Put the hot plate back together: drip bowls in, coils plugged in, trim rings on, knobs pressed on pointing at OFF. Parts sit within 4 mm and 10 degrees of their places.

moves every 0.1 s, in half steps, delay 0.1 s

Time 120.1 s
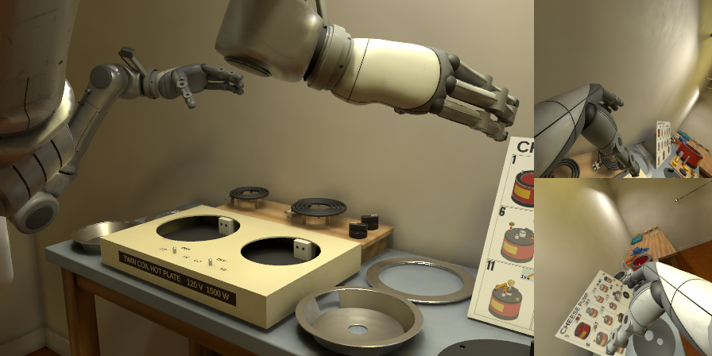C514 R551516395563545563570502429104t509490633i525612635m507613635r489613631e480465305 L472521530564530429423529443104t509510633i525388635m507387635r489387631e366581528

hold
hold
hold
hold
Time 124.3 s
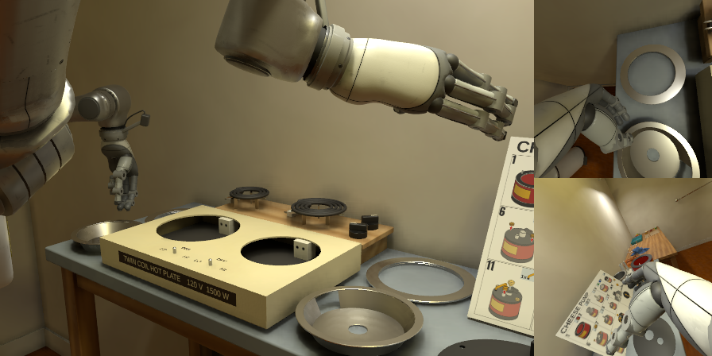C514 R551516396563545563570502429104t509490633i525612635m507613635r489613631e481465305 L413586546495582443493442419024t515469634i526430635m507430636r489456571e324538544

L499496498
hold
L499498498
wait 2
L499510494
L500522488
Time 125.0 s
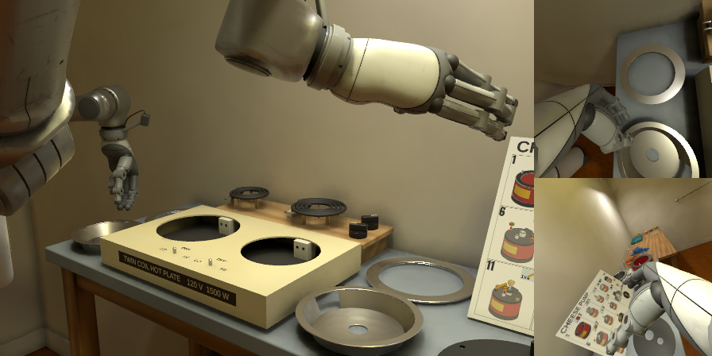C514 R551516396563545563570502429104t509490633i525612635m507613635r489613631e481465305 L413586546495582443493442419024t515469634i526430635m507430636r489456571e324538544

L500532484
L499534482501500502500
L497532483
L498526485t500498500i500501500m500502500
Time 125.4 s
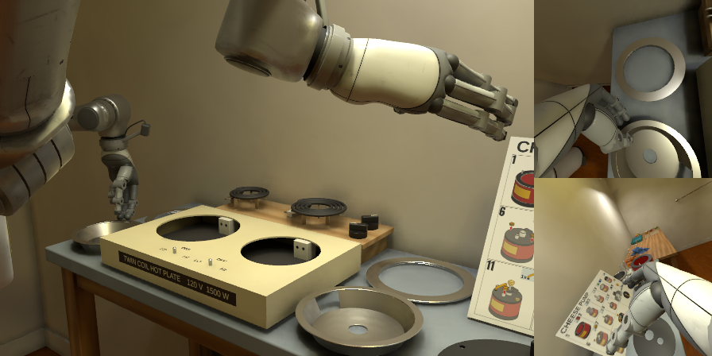C514 R551516396563545563570502429104t509490633i525612635m507613635r489613631e481465305 L413593543495582443494443418024t515469634i526430635m507430636r489456571e324542543

L498520489t501495500i500504500m500506500
L499512494
L498504497t501495500i500504500m500506500
Lt501496500i500504500m500506500
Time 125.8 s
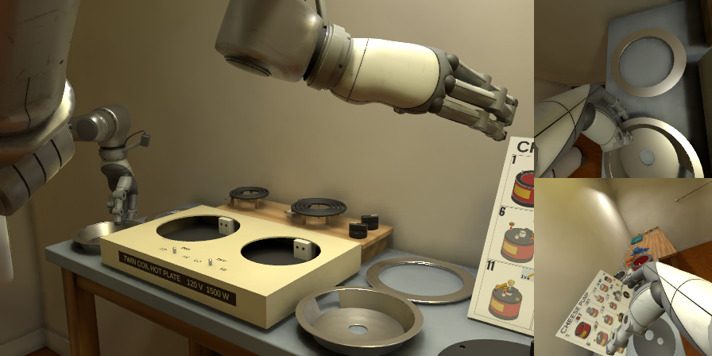C514 R551516396563545563570502429104t509490633i525612635m507613635r489613631e481465305 L413597541495582443494443418015t516465634i526433635m507435636r489456571e324544543

Lt501496500i500504500m500506500
Lt501496500i500504500m500506499
Lt501496500i500504500m500506499
Lt501496500i500504500m500504500
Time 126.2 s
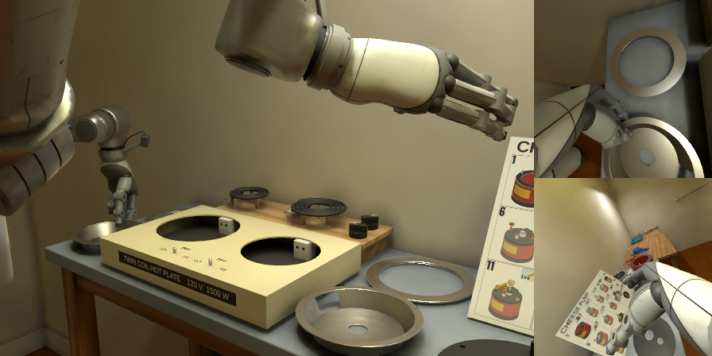C514 R551516396563545563570502429104t509490633i525612635m507613635r489613631e481465305 L413597541495582443494443418005t517461634i526437635m507441636r489456571e324544543

Lt500501500i500505500
L499498498i500505500m499500500
L499492498t500498499i500502500m500501499
L499484498t502479493i498507497m499510495r500500499
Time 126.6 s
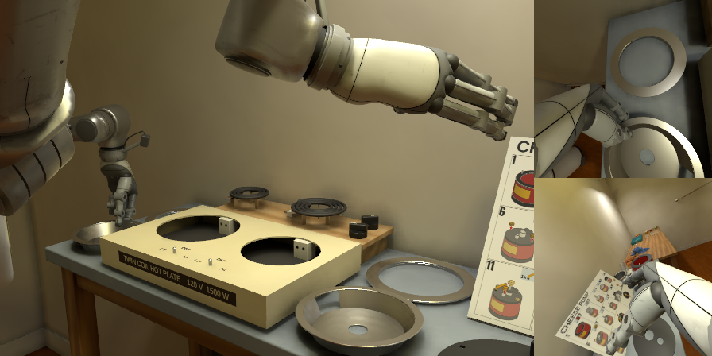C514 R551516396563545563570502429104t509490633i525612635m507613635r489613631e481465305 L413596541495582443494443418001t517461635i526443636m507444636r489456571e324544543

L499472498t505462482i496515492m498518490r500500497
L499460498t507453471i494522487m497524484
L499448498t507455472r500500497
L498440501t506455472m497524484r500500497
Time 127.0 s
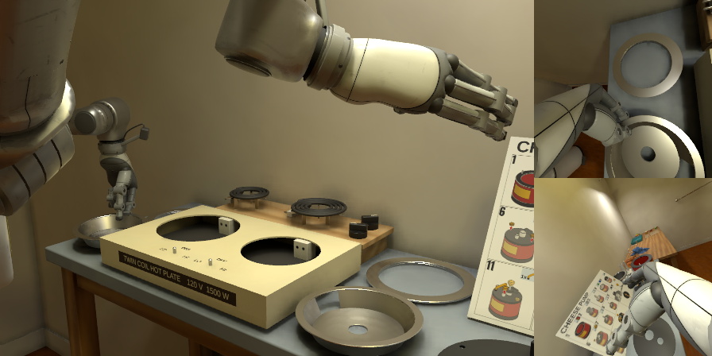C514 R551516396563545563570502429104t509490633i525612635m507613635r489613631e481465305 L413590541495582443494443418000t517457634i526445634m507445635r489456568e324540544

L498448501t506455472i494521489r500500497
L499460498t506455472r500500497
L499478498t506455472r500499497
Lt506455472r500499497
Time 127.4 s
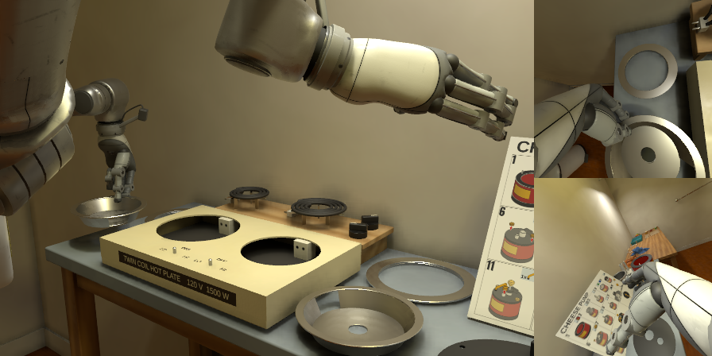C514 R551516396563545563570502429104t509490633i525612635m507613635r489613631e481465305 L413581541495582443494443418000t517457634i526444634m506446635r489456565e324536545

Lt506455472r500499497
Lt506455472
L501496497t506455472r500499498
L507492496500506500500t506455472
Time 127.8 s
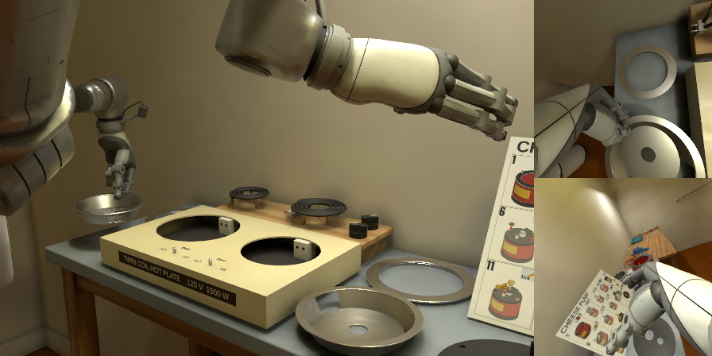C514 R551516396563545563570502429104t509490633i525612635m507613635r489613631e481465305 L413580541495582443494443418000t517457634i526444634m506446635r489455561e325535545

L518490491500514500500t506455472r500498499
L539490483500528500500t506455472e546492514
L558488476499542498500t506455472e567492518
L568488470502550499500t506455472e580502517
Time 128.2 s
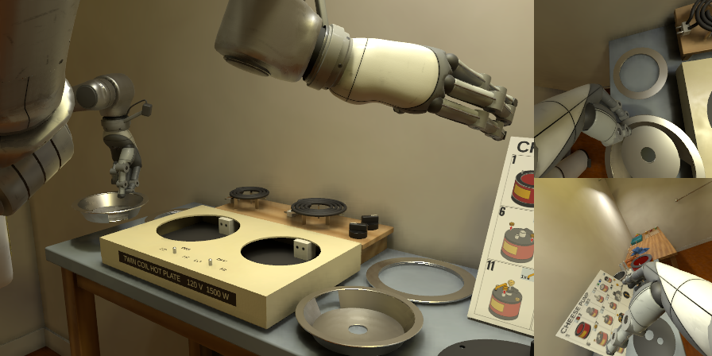C514 R550516396563545563570502429104t509490633i525612635m507613635r489613631e481465305 L417579539489582444485443419000t517457634i526444634m506446635r489453560e330535547

L573490463502554499500t506455472i494521489e587496515
L575490457501556497500t505455472e587484513
L571490455501556497500t505455472
L567492452501556497500t505455472
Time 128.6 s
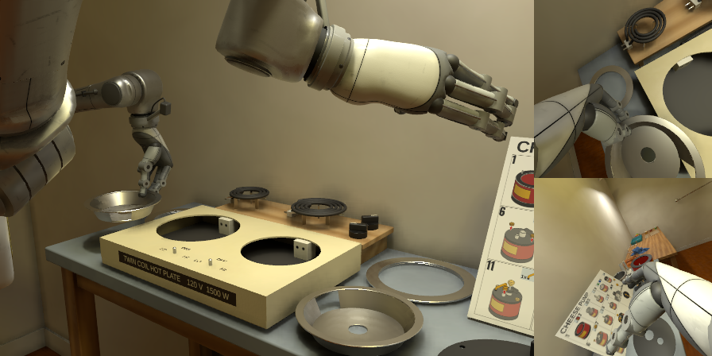C514 R551516396563545563570502429104t509490633i525612635m507613635r489613631e481465305 L434577531466583455451444434000t517457634i526444634m506446635r489453560e353533550

L565492449501556497500t505455472i494520489
L563492445501556497500t505455472
L560492445501556497500t505455472
L556492442501556497500t505455472
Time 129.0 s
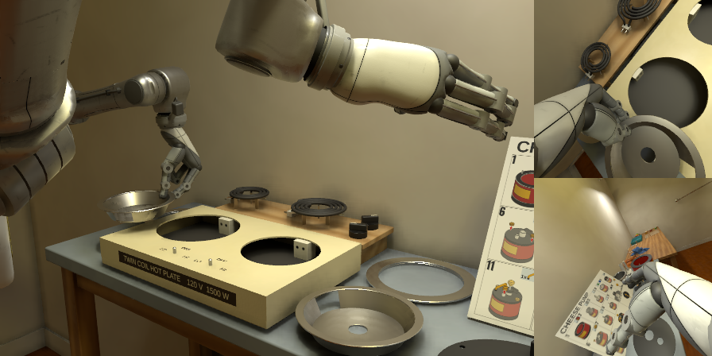C514 R551516396563545563570502429104t509490633i525612635m507613635r489613631e481465305 L446576522453583471430445456000t517457634i526444634m506446635r489453560e366535549

L553494440501556497500t505455472
L548494440501556497500t505455472
L544494438499556498500t505455472
L540494438499556498500t505455472m497524483
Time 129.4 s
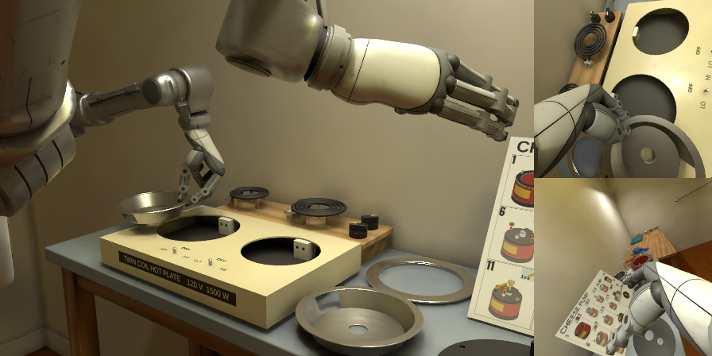C514 R551516396563545563570502429104t509490633i525612635m507613635r489613631e481465305 L458575511446584493417446488000t517457634i526444634m506446635r489453560e383535545

L535494439499556498500t505455472
L533494438498556497500t505455472
L528494438498554497500t505455472
L525494441499556498500t505455472
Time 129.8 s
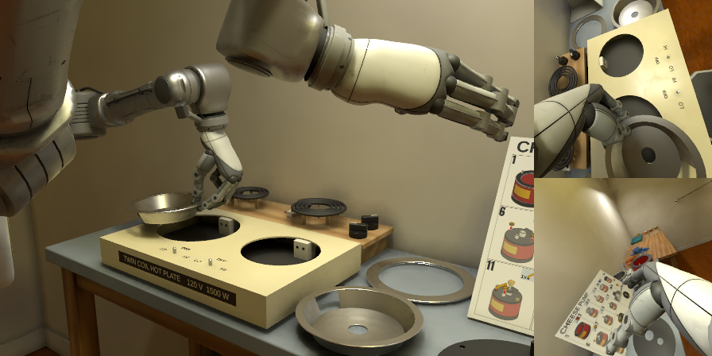C514 R551516395563545563570502429104t509490633i525612635m507613635r489613631e481465305 L467574497450585518420447528000t517457634i526445634m507446635r489453560e400534539

L520496444499556498500t505455472
L518494445499556498500t504455472
L514494447499556498500t504455472
L511496449499556498500t504455472
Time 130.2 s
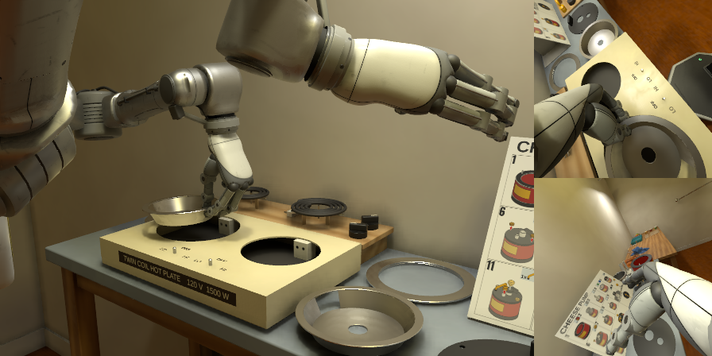C514 R551516395563545563570502429104t509490633i525612635m507613635r489613631e481465305 L472573487460585534435448555000t517457634i526445634m507446635r489453560e407534534

L509496453497556499500t504455472
L506496456497556499500t504455472
L504496460497556499500t504455472
L502496464499556498500t504455472
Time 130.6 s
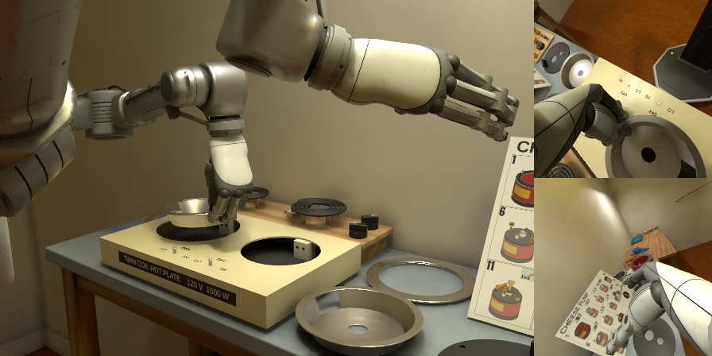C514 R551516395563545563570502429104t509490633i525612635m507613635r489613631e481465305 L476573476481586547467449580000t517457634i526445634m507446635r489453560e416533528

L501494467499556498500t504455472i495519490
L500496469498556501500t504455472
L501496474498556501500t504455472
L501496478498554501500t504456472i496521489
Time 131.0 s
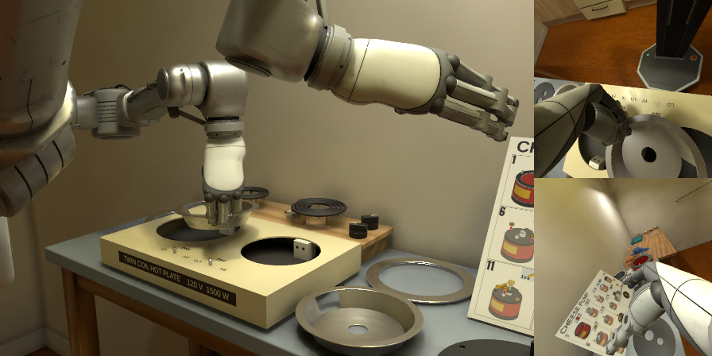C514 R551516395563545563570502429104t509490633i525612635m507613635r489613631e481465305 L477572469502587550503450587000t517456634i524444635m507446635r489453560e420532525

L501496483498554501500t504456472
L502498487498556501500t504456472e512478493
L503498489500556500500t503456472e510466497
L505496492500556500500t503456472i495520489e510474494
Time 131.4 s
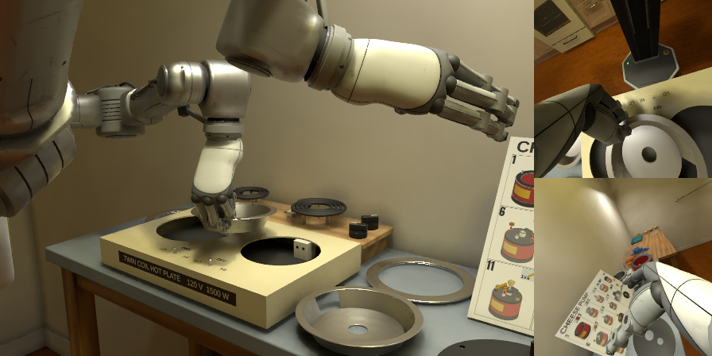C514 R551516395563545563570502429104t509490633i525612635m507613635r489613631e481465305 L479572466519587545534451581000t517456634i525444635m507446635r489453560e422530523

L507496496498556501500t503456473e509490492
L510498501498556501500t503456473i495520490e508496493
L511500503500556500500t503456473i494519491m497525483e507478496
L513500506500558500500t503456473e509464495
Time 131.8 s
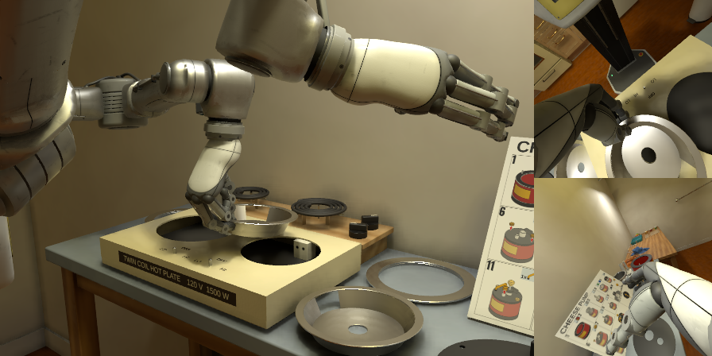C514 R551516395563545563570502429104t509490633i525612635m507613635r489613631e481465305 L482572464537588530567452557000t517456634i526444634m507446635r489453560e424525522

L516500507500556500500t503456473i494519490e509474492
L517502508499548503500t503455472i494518490
L516502507501540502500t503455472
L510504505500528500500t503455472
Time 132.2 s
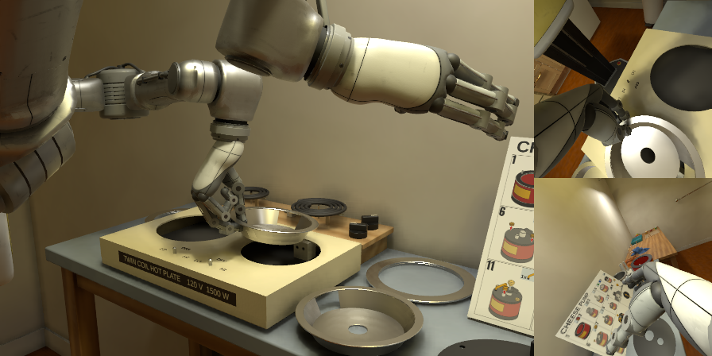C514 R551516395563545563570502429104t509490633i525612635m507613635r489613631e481464305 L486572465544588516583453531000t517457634i527445634m507446635r489453560e425521521

L505504501499518498500t503456473i495520490
L501502502t503456473
L498500501502502499500t503456473
Lt503456473
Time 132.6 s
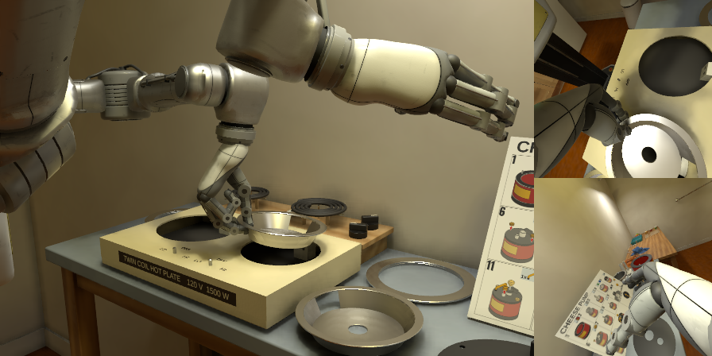C514 R551516396563545563570502429104t509490633i525612635m507613635r489613631e481464305 L488574466546588509587453518000t517456634i526444635m506446635r489453560e426522520

Lt503456473
Lt502456473
Lt502456473
L496496500t502456473
Lt502456473
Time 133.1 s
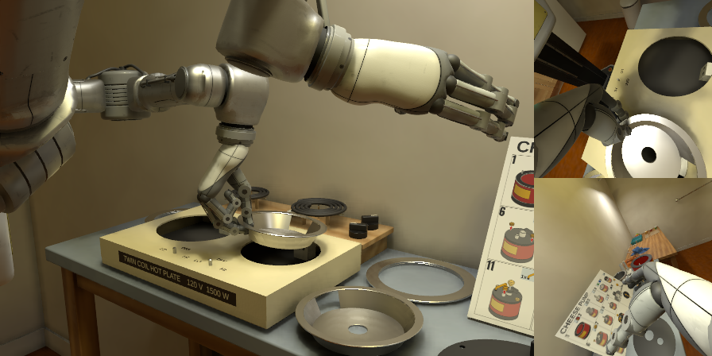C514 R551516395563545563570502429104t509490633i525612635m507613635r489613631e481464305 L488574466546588509587453518000t517456634i526444635m506446635r489453560e426522520

Lt502456473
Lt502456473m497525482
Lt502456473
Lt502456473i495519490
L496502500500502500500t502456473
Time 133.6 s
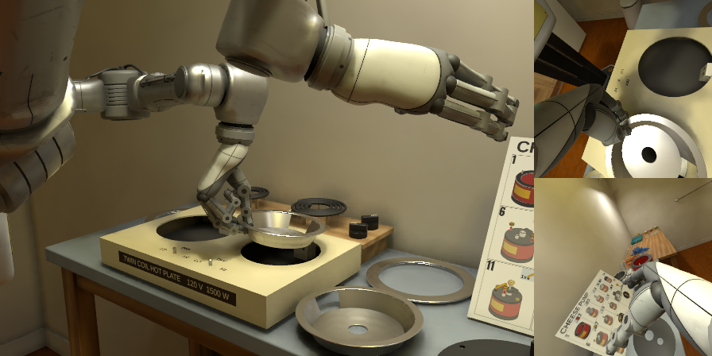C514 R551516395563545563570502429104t509490633i525612635m507613635r489613631e481464305 L488574466546588509587453518000t517456634i526444635m507446635r489453560e426522520

L496512500500504500500t502456473
L496522500501506502500t502456473
L496526500t502456473
L496526500t502456473
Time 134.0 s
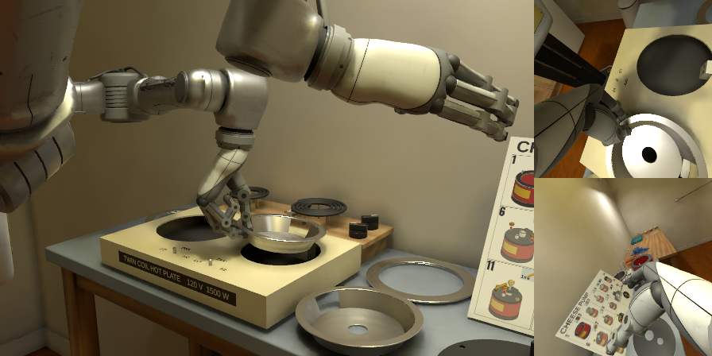C514 R551516395563545563570502429104t509490633i525612635m507613635r489613631e481464305 L488576466545589508587454516000t517456634i525444634m507446635r489453560e426523520

L496524500t501456473
L497518499502502499500t501456473
L497512499t501456473
L497508499t501456473
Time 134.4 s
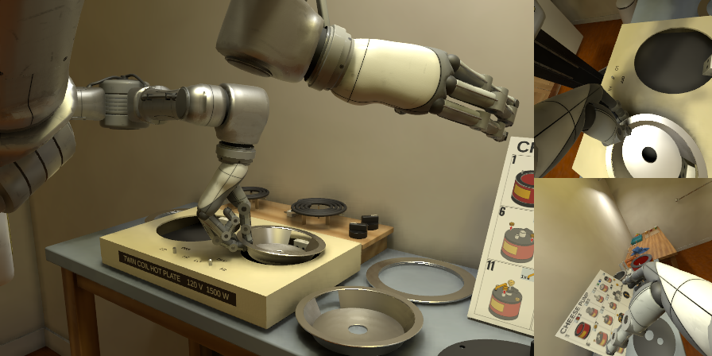C514 R551516396563545563570502429104t509490633i525612635m507613635r489613631e481464305 L488582466545589508588454514000t517456634i525444634m507446635r489453560e425526520

Lt501456473
Lt501456473
Lt501456473
Lt501456473
Lt499476489i498510496m498513492
L496496500t500501500i500501500m500501500
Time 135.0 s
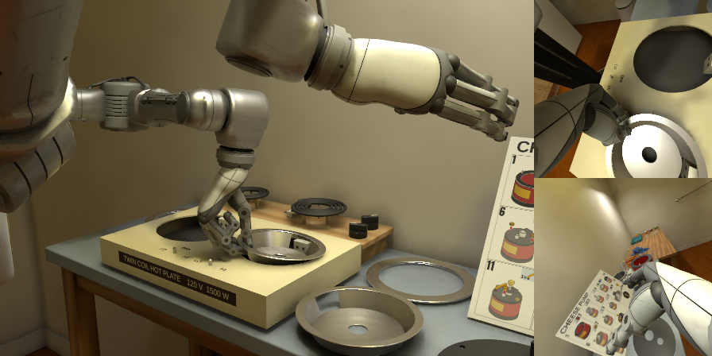C514 R551516395563545563570502429104t509490633i525612635m507613635r489613631e481464305 L488583466545589508588454514000t517456634i525444634m507446635r489453560e425527520

L496494500i500499500m499500500
L497494499m498499500
L498494501t500499500i500499500
L498494501i500499500m500499500
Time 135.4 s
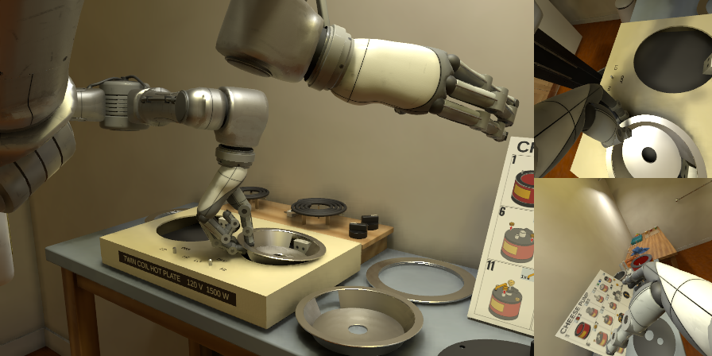C514 R551516395563545563570502429104t509490633i525612635m507613635r489613631e481464305 L488583466545589508588454514000t517459634i525442635m507445635r489453560e425527520

L496492500t500503499i500495499m500495499
L495494499t499508499i500489500m500487499r500502505
L492496498t498512499i501486500m499485499
L490496499t498510501i500487501m500488501r500501506
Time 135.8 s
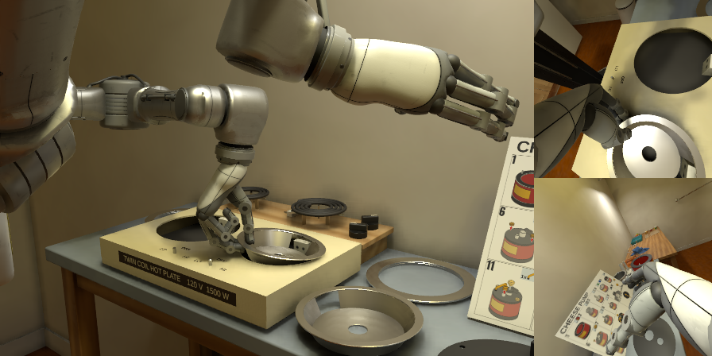C514 R551516395563545563570502429104t509490633i525612635m507613635r489613631e481464305 L487582466545589509588454514008t517462633i525437634m507439634r489454561e425526520

L487496498t499505501i500494501r500501506
L486496499r500501505
L487496498i500502500r500502504
Lr500501502
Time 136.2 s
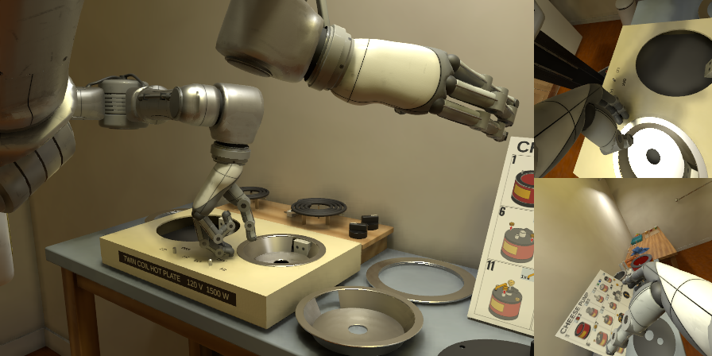C514 R551516395563545563570502429104t509490633i525612635m507613635r489613631e481464305 L485581466545589509588454514029t515471634i526426636m507427635r489456570e424526521

hold
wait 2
Rr500491501
Rr499460495
Ri501500500r500434467
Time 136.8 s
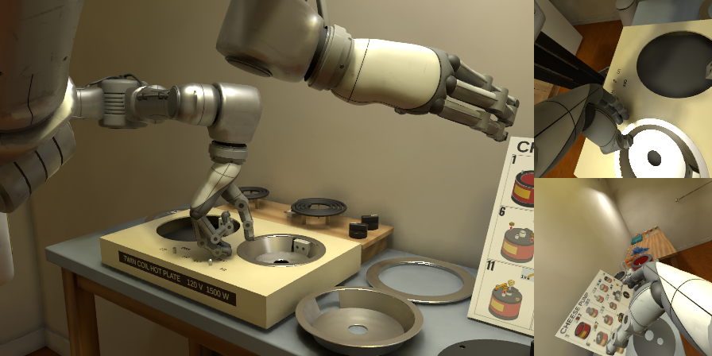C514 R551516395563545563570502429104t509490633i525612635m507613635r489607632e481464305 L485581465545589509588454514028t515471634i526427635m507427635r489457571e424526521

Rr500444446
Rr502472451
hold
Rr501499492
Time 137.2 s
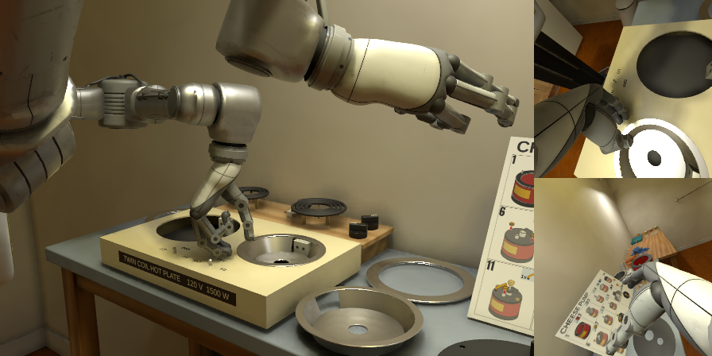C514 R551516395563545563570502429104t509490633i526612635m507613635r489543579e481464305 L485581465545589509588454514028t515471634i526427635m507427635r489457571e424526521

Rr500500494
Rt501505501i500496501m500497500 L496492500
Rt501509501i500493501m500493500r500501497 L490482499
R498500501499498503500t502511500i500490500m500490500 L488464500498500501500
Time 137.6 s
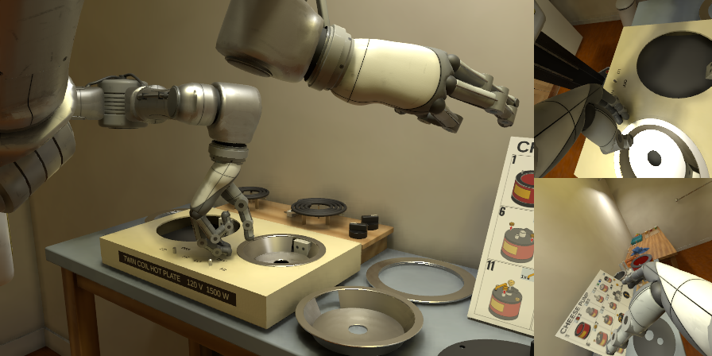C514 R551516395563545563570502429102t509493634i526610636m507611635r489543571e481464305 L484580465545589509588454514028t515471634i526427635m507427635r489457571e424525522

R499506505500494507500t502510500i500490500m500489500 L490446499e500444507
R501518509498488515500t502509500i500491499m500489500e495510499 L490440503498496501500e495428508
R504534514495482522500t502510500i500491500m500489500e499498498 L487442513497490499500e487444513
R506544517493476527500t502511500i500490500m500489500e508496505 L479454531493480500500
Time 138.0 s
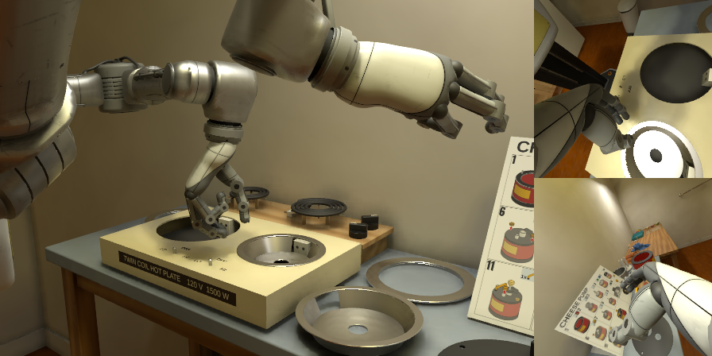C514 R551519397555551566574507433075t511506634i526597635m506597635r489544571e480464305 L483569466545589508588454516028t515471634i526427635m507427635r489457571e422513524

R508552521493476530500t502511500i500489500m500489500e515506505 L466474556487466501500
R508554521492476529500t502510500i500489500m500489500e526516505 L455488572484458500500
R506556522489476528500t502509500i500489500m500489500e535526504 L452494576484454500500
R507554519489474528500t501509500i500489500m500489500e544538504 L451494574486454499500
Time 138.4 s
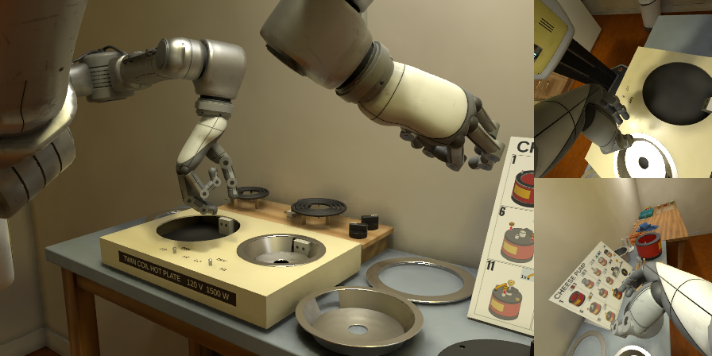C514 R552530401534563570581519444052t513517634i526585636m506585635r489544571e483466306 L477564476543590511582456538028t515471634i526427635m507427635r489457571e412513532

R509556518489476528500t501509500i500489500m500489500e555554502 L452496571485454498500
R510558520486476527500t501508500i500494500m500495500e565570503 L450496572485454495500e401526549
R506558522485476525500t500502500i500496500m500496500 L451498574484454493500e400532540
R507558524484476524500t500503500 L451498574486454492500
